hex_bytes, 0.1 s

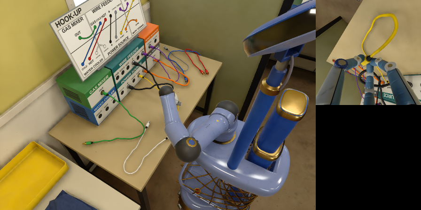R 43 999 850, 13 87 47, -96 0 27, 9, tips 0 -18 148, 4 9 146, -6 8 146. Base. Camera 1911, -3 76 64, 100 4 0

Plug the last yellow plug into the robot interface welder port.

7FC80880D8047F3810B7F800800800800800800800800800800800800
